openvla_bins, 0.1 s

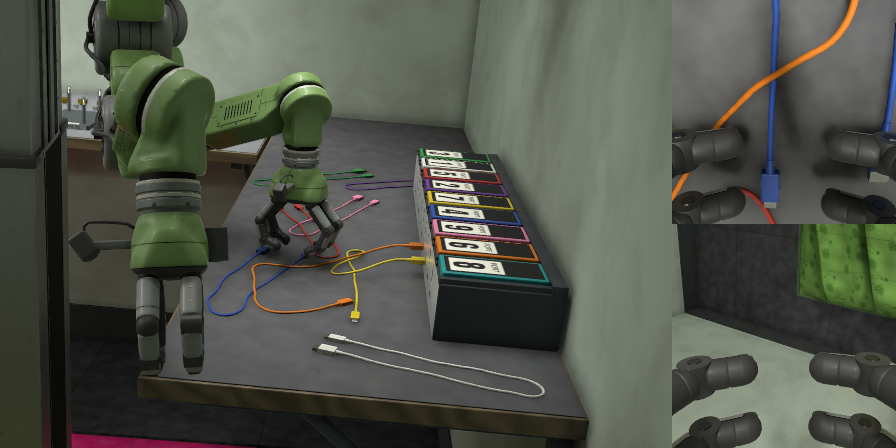R -147 139 799, 5 100 -8, -14 9 99, 26, tips 18 -21 130, 18 21 130, -18 21 130, -18 -21 131. L -65 46 1469, -6 95 30, -92 -16 34, 42, tips 18 29 131, 18 -29 131, -18 -29 131, -18 29 130. Base. Camera 523, 8 -95 -31

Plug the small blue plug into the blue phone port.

128 128 128 128 128 128 52 128 128 128 128 128 128 128 128 128 128 128 128 128 128 128 129 128 127 81 128 126 128 128 131 128 128 130 128 128 126 128 128 128 128
